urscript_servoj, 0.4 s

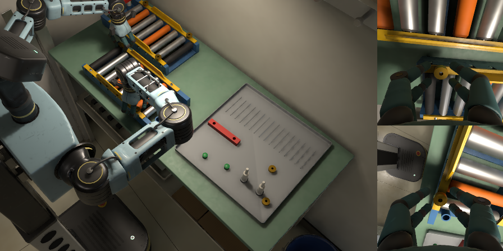R joints 86 7 -102 91 86 -77 66, 402 53 80, 0 0 -100, 95 33 0, 35, tips 18 -25 131, 19 26 131, -19 25 131, -19 -25 131. L joints 90 45 -109 64 -81 73 -66, 574 347 79, 0 0 -100, 11 -99 0, 34, tips 18 25 131, 19 -25 131, -19 -25 131, -19 25 131. Torso joints 726. Base. Camera -17 -666 1264, 37 38 -85, 72 -69 0
servoj([1.5086, 0.1173, -1.7883, 1.5878, 1.4987, -1.3469, 1.1545]) # right
rq_move(176) # right
set_thumb([0.018, -0.025, 0.131]) # right
set_index([0.019, 0.026, 0.131]) # right
set_middle([-0.019, 0.025, 0.131]) # right
set_ring([-0.019, -0.025, 0.131]) # right
servoj([1.5722, 0.7779, -1.8987, 1.1126, -1.4194, 1.2758, -1.1520]) # left
rq_move(178) # left
set_thumb([0.018, 0.025, 0.131]) # left
set_index([0.019, -0.025, 0.131]) # left
set_middle([-0.019, -0.025, 0.131]) # left
set_ring([-0.019, 0.025, 0.131]) # left
set_torso([0.726])
set_base([0.000, 0.000, 0.0000])

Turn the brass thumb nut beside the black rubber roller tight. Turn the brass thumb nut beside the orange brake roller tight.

servoj([1.5248, 0.1675, -1.8020, 1.6034, 1.5186, -1.3302, 0.9606]) # right
rq_move(191) # right
set_thumb([0.018, -0.020, 0.131]) # right
set_index([0.019, 0.021, 0.131]) # right
set_middle([-0.019, 0.021, 0.131]) # right
set_ring([-0.019, -0.020, 0.131]) # right
servoj([1.5963, 0.8462, -1.9134, 1.2459, -1.4447, 1.2658, -0.9292]) # left
rq_move(194) # left
set_thumb([0.018, 0.020, 0.131]) # left
set_index([0.019, -0.019, 0.131]) # left
set_middle([-0.019, -0.021, 0.131]) # left
set_ring([-0.019, 0.020, 0.131]) # left
set_torso([0.724])
set_base([0.000, 0.000, 0.0001])
